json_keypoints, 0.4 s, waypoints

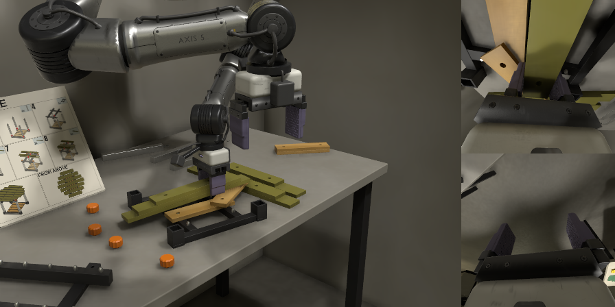R 477 -151 1050, 0 0 -100, 0 100 0, 94. L 86 -53 787, 4 1 -100, -100 -4 -4, 42. Base. Camera 1157 -610 1317, -81 47 -35, 50 87 -1
{"right": {"points": [476.5, -151.2, 1169.6, 476.7, -208.2, 1049.6, 476.6, -94.2, 1049.6]}, "left": {"points": [81.0, -53.8, 906.5, 54.9, -54.0, 785.3, 117.1, -51.5, 787.9]}, "base": [0.0, 0.0, 0.000]}

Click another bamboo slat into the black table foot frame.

{"right": {"points": [476.1, -151.5, 1169.7, 476.2, -208.5, 1049.8, 476.2, -94.5, 1049.7]}, "left": {"points": [87.0, -94.4, 898.3, 63.8, -96.3, 778.5, 107.6, -94.9, 778.0]}, "base": [-0.1, 0.0, 0.000]}
